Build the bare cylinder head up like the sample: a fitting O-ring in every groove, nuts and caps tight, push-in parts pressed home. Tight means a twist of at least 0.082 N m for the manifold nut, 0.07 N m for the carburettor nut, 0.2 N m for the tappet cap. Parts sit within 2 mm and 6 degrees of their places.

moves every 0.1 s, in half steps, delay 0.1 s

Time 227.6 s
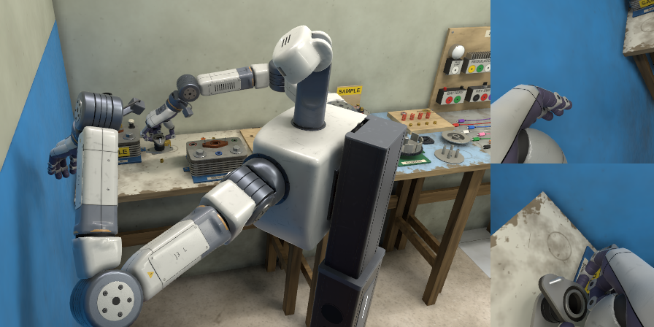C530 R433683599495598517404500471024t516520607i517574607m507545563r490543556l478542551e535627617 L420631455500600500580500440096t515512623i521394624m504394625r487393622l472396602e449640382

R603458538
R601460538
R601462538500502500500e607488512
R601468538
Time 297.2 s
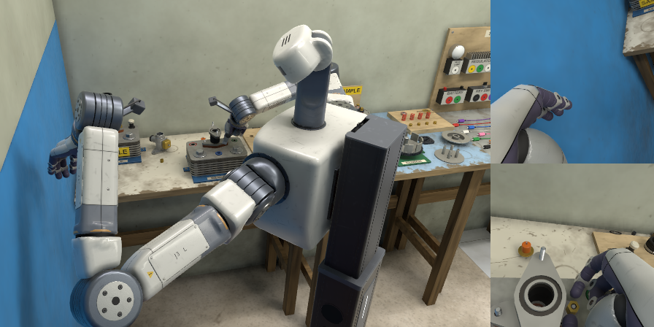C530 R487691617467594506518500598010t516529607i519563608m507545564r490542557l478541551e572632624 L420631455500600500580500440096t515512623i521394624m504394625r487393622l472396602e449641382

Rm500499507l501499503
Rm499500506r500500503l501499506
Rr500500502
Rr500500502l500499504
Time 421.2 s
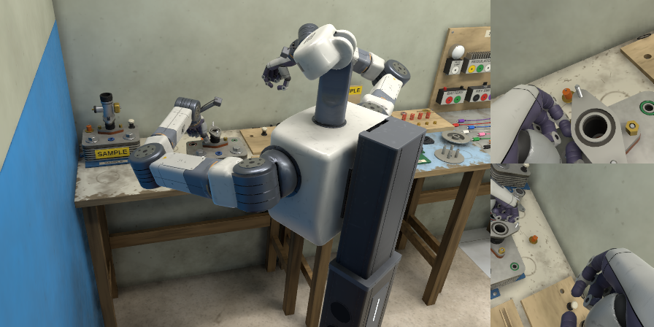C530 R530642621500600500423500563009t518530606i518564608m507543574r490541566l478539559e625626615 L469691615533594509526500403000t521464604i519441606m506457573r490460565l479461559e443652506

L485506455t495506503r500500501
L514504468t492510504
L543506495t494506502
L537500531500492500500t499501500
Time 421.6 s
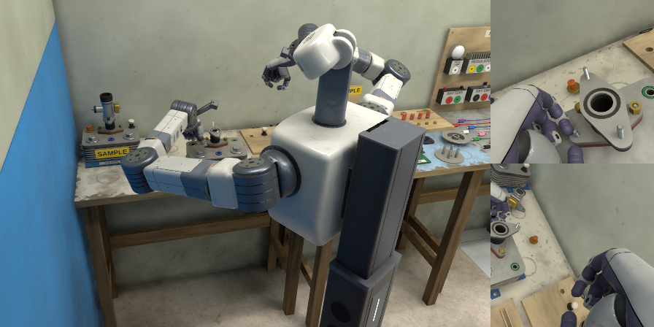C530 R529642620501600500422500563009t518530606i518564608m507543574r490541566l478539559e625626615 L470691610533594509527500404008t517469607i518436608m506457574r490460566l478461559e440653501

L513500543498486500500t500499499
L468498523500480500500
L445500491500480500500t501499500
L462500461500480500500
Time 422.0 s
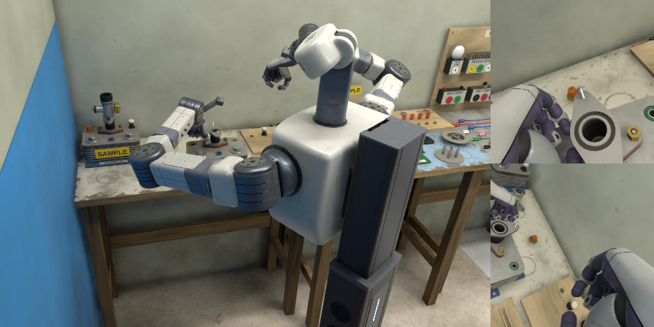C530 R530642621500600500423500563009t518530606i518564608m507543574r490541566l478539559e625626615 L468691614532594513538500407008t520470607i518438608m506457574r490460566l478461559e442652504

L492504454500480502500t497499499i500498500
L535504484500480500500t498500499e497500495
L554502517500480500500t499500500i500501500e517496529
L531498542500482500500t500497499i500504499m500500499r500500499
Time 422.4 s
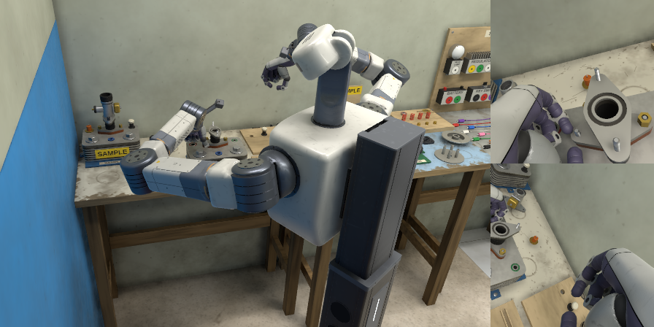C530 R529642621501600500422500563009t518530606i518564608m507543574r490541566l478539559e625626615 L470691610530594517549500413008t517469606i518436608m506457574r490460566l478461559e439653500

L493500541500482500500t501492497i501509496m500500497r500500497l501500498
L459498513500488500500t502487494i502511494
L451500479t502500501i500498501m500500502r500500501l500500501
L473500457t500505502m500500502l500500502
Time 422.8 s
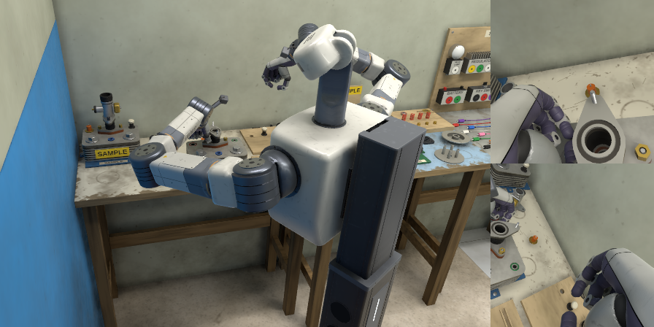C530 R530642621500600500423500563009t518530606i518564608m507543574r490541566l478539559e625626615 L468691615528594520557500418000t520460603i519446604m507457571r490460563l479461557e443652506

L506506454t498509504m500500502
L541502487t499504502r500500501
L551500523
L527500545e525492541
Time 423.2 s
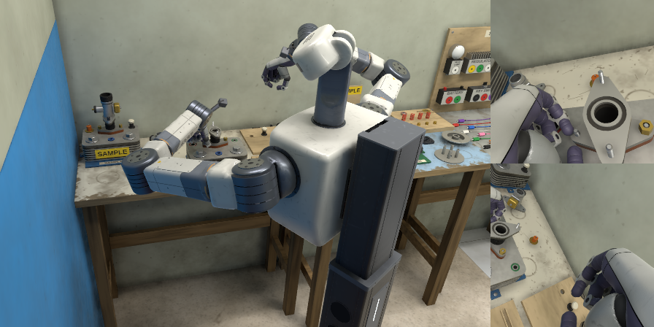C530 R529642621501600500422500563009t518530606i518564608m507543574r490541566l478539559e625626615 L469691609527594520558500419006t518468607i518438608m507457574r490460566l479461560e440653501

L496502546500502500500t500499500e519488532
L459498515500512500500t502499499
L450500483500524500500
L468498460500528500500
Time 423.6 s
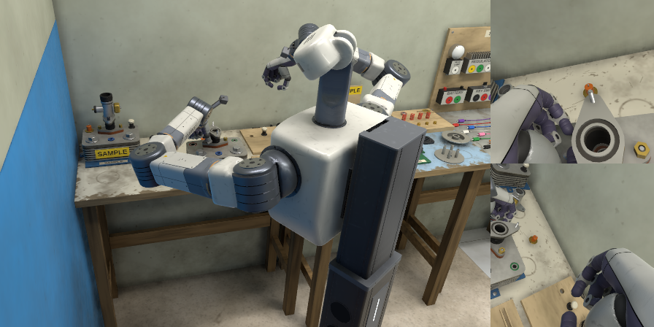C530 R530642621500600500423500563009t518530606i518564608m507543574r490541566l478539559e625626615 L468691615530594517551500414007t522469607i518438608m507457574r490460566l479461560e442652505

L492502454500528500500
L530504479500532498500t497498499
L551502511500532500500
L538498537500532500500
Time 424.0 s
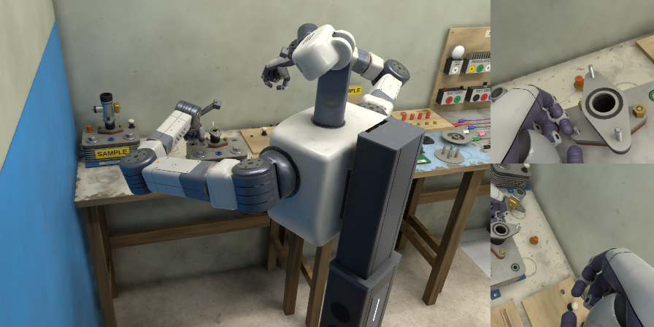C530 R529642621501600500422500563009t518530606i518564608m507543574r490541566l478539559e625626615 L468692609531594511535500406005t518468606i518439607m507457574r490460566l479461560e439653500

L528496549502534498500
L505494541502534498500i499498502
L454498510500530502500
L451498475500530500500
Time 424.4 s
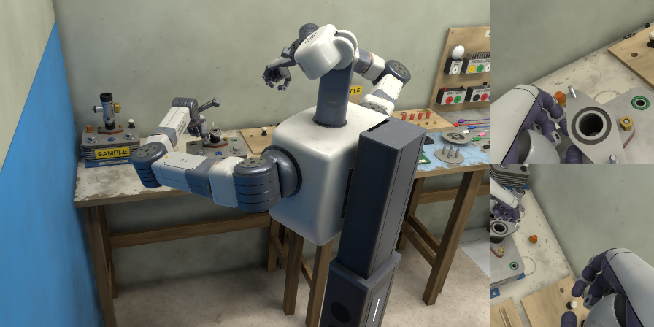C530 R531642622500600500423500563009t518530606i518564608m507543574r490541566l478539559e625626614 L470691616534594503510500401005t521468607i518439608m507457574r490460566l479461560e444653508

L469502454500528500500
L506508463500518500500e484504475
L543502485500506500500t497503500i500498500
L533500508500488500500
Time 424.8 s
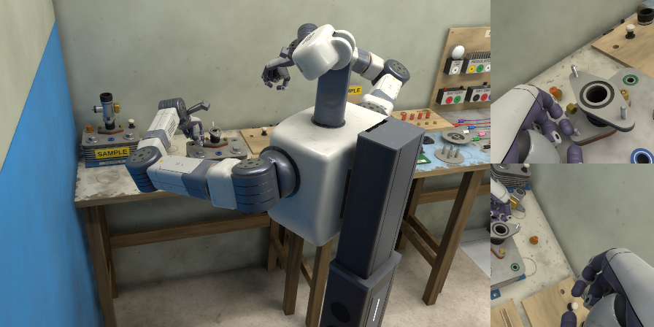C530 R529642621501600500422500563009t518530606i518564608m507543574r490541566l478539559e625626615 L467691609534594500498500400005t518467606i518438608m507457574r490460566l479461560e442653504

L519498519500480498500
L513496518500484500500
L496498510
hold
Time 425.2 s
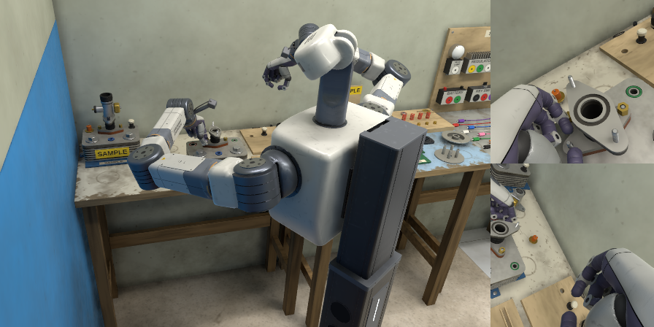C530 R530642621500600500423500563009t518530606i518564608m507543574r490541566l478539559e625626615 L470691612534594503509500400007t517469606i518437608m507457574r490460566l479461560e442652505

hold
hold
L502500500500494500500
L502500500500488500500
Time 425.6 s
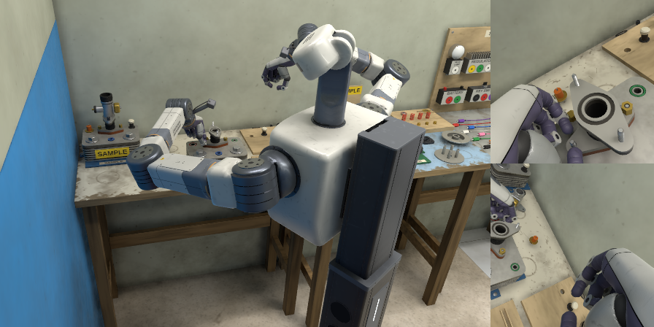C530 R530642621500600500423500563009t518530606i518564608m507543574r490541566l478539559e625626615 L469691612534594503510500401007t517469606i518437608m507457574r490460566l479461560e442652505

L500500500500480500500
L498500500500474502500
L500500498500468502500
L500500498500464500500
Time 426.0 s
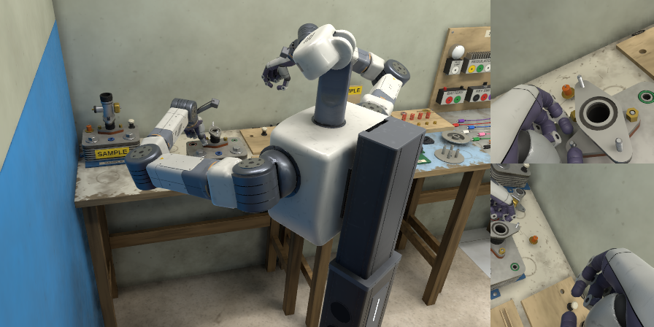C530 R529642621500600500423500563009t518530606i518564608m507543574r490541566l478539559e625626615 L469691612532594508524500403007t517469606i518437608m507457574r490460566l479461560e441652504

L500500498500464500500
L498500500500468500500
L500502500500476500500e500494502
L500500500500484498500t500495500i500505500
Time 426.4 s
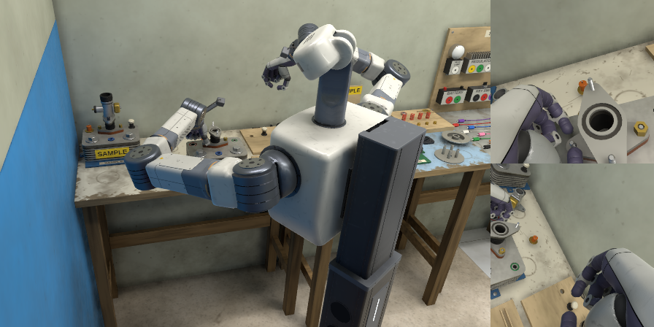C530 R529642621500600500423500563009t518530606i518564608m507543574r490541566l478539559e625626615 L469691612530594516546500411008t517469606i518437608m507457574r490460566l479461560e441652503

L500500500
Li500505500
Li501505500
Lt500503500i501505500
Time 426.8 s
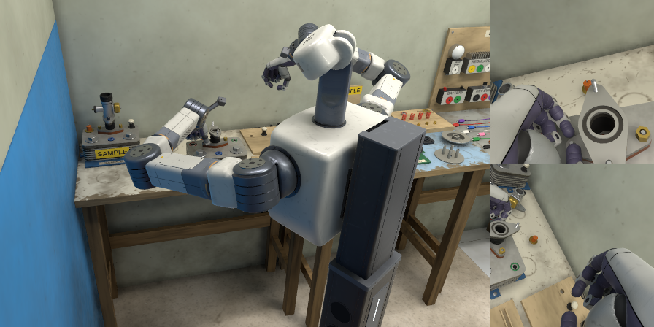C530 R530642621500600500423500563009t518530606i518564608m507543574r490541566l478539559e625626615 L469691612530594517551500414001t517465606i518442608m507457574r490460566l479461560e441651503

L500500500500502500500t500504500i501505500
L500500500500504500500t500501500i500501500
L500500500500516500500t501495498i501504497m500500499r500500499l500500499
L500500500500530500500t501488495i501508494m500500497r500500497l500500497
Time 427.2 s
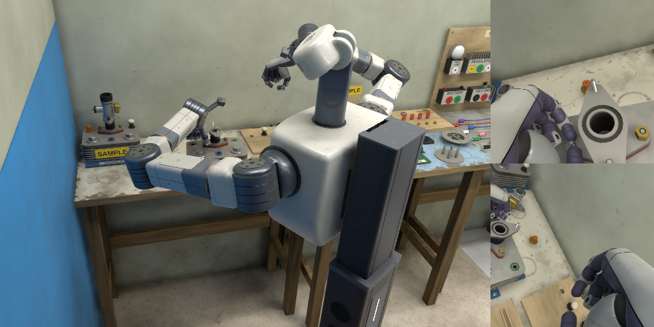C530 R529642621500600500423500563009t518530606i518564608m507543574r490541566l478539559e625626615 L469691612530594516548500413001t517467606i519446608m507457574r490460566l479461560e441651503

L500500500500536500500t502484491i503513490l501500497
L500500500500536500500t501487493i503512491m500500497r500500497
L500500500500524500500i503513491m500500497r500500497l501499498
Lt500491495i502510494m500500497l501500498
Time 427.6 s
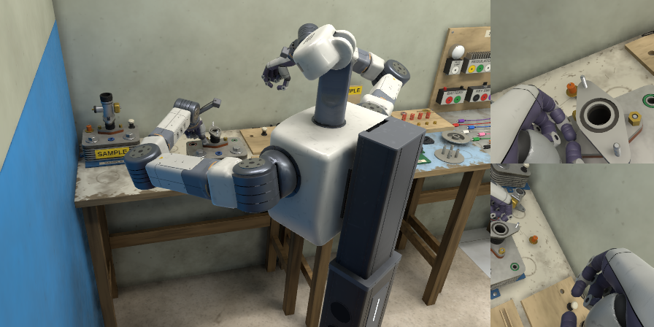C530 R529642621500600500423500563009t518530606i518564608m507543574r490541566l478539559e625626615 L469691612533594509527500404000t518463605i519447607m507457570r490460563l479461557e441651503

L500500500500502500500t499496497i501506496m500500497r500500497l500500498
Lm500500497r500500497l500500498
Lm500500497l500500498
Lt500494497i502508496m500500497r500499497l500499498
hold
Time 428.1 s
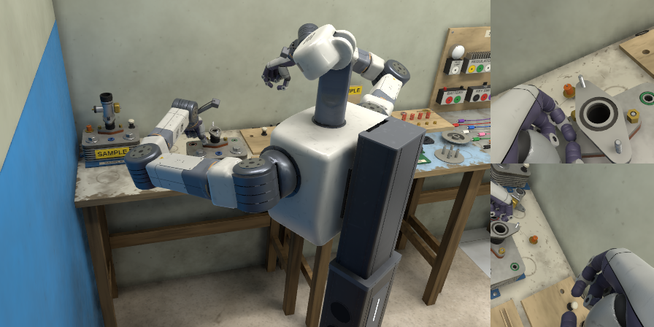C530 R529642621500600500423500563009t518530606i518564608m507543574r490541566l478539559e625626615 L469691612533594508524500403000t518464605i519447607m507457565r490460559l479460553e441651503

hold
Lt500493497m500499499r499499499l500499499
hold
Lt502491497i499506497m500499499r499499499l500499499
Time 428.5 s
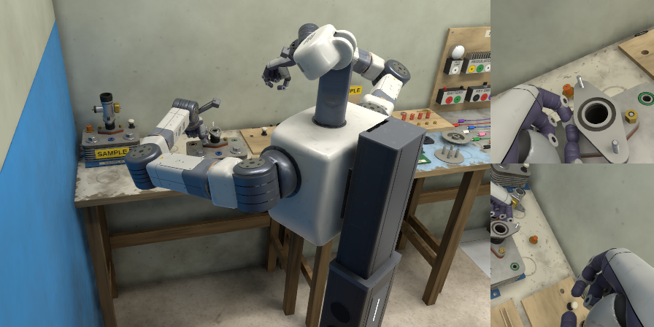C530 R530642621500600500423500563009t518530606i518564608m507543574r490541566l478539559e625626615 L470691612533594508524500403000t517463605i522451605m507456564r490459557l478459552e441651503

Lt502490495i499506497m500499499r500498499
Lt502488494i500508495
Lt502487492i502509493
Lt502486492i502511492
Lt502485491
Lt502483491i503513491
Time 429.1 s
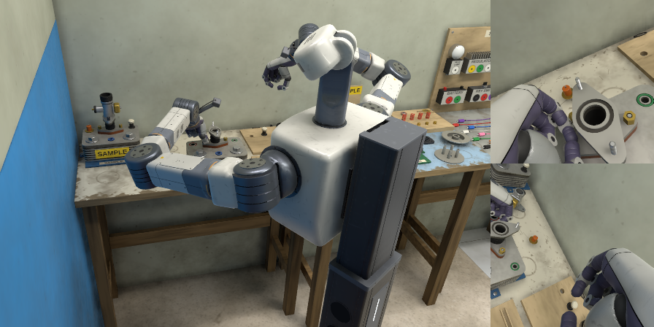C530 R530642621500600500423500563009t518530606i518564608m507543574r490541566l478539559e625626615 L470690612533594508524500403000t517461606i520451607m507455563r490457556l478458551e441651504

hold
hold
L498502502500500500500i503514490
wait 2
Lt502484491i503513490
L500500500t502487493i502510493m500500501r500500501
Lt501490495i501508495m500501502r500501502l501501501
Lt501493497i501505497m500501503l501501502
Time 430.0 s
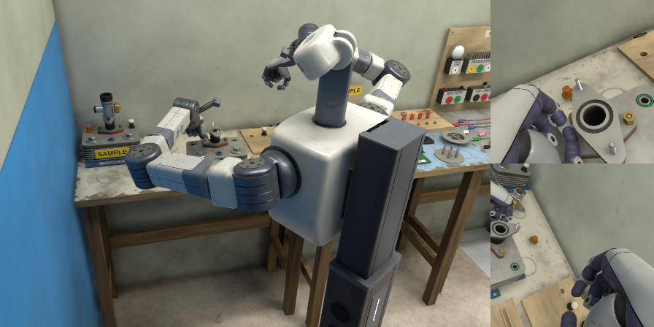C530 R530642621500600500423500563009t518530606i518564608m507543574r490541566l478539559e625626615 L470690612533594508524500403000t517461606i520451607m507455563r490457556l478458551e441651504

Lt500496498i500503498m500501504r500501503l501501503
L498502502t500497498i500502498
L494504501t500501499i500497499m500500504l500500502
L492508501t500507500i499489500m500500502r500500502l500500503
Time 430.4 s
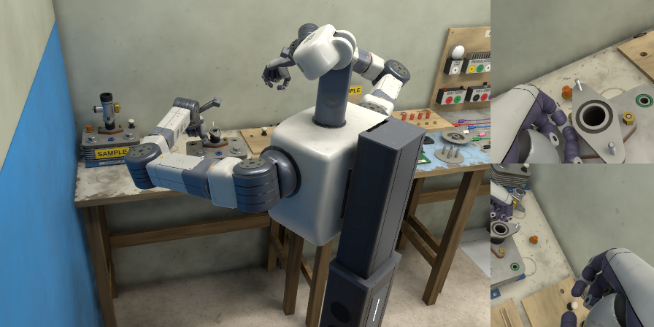C530 R530642621500600500423500563009t518530606i518564608m507543574r490541566l478539559e625626615 L470690612533594508524500403000t517461606i519451607m507456567r490458559l479459554e441651504

L492506499t500511501i499484502m499500506r500503504l500500503
L494504499t499510501i498486501m499500506l500500503
Lt500505500i499493500r500502503
Lt500501500i499499500r500500502
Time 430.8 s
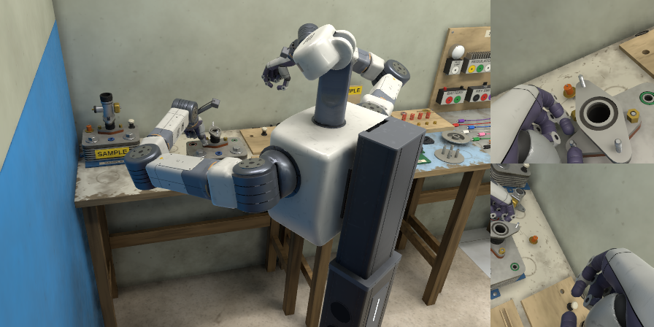C530 R529642621500600500423500563009t518530606i518564608m507543574r490541566l478539559e625626615 L469691612533594508524500403011t517471606i518435608m506456574r490461563l478459557e441651503

Ll500501501
Lt500499500r500499501
Lr500499501
L500498500r500499501l501501501
L498488500
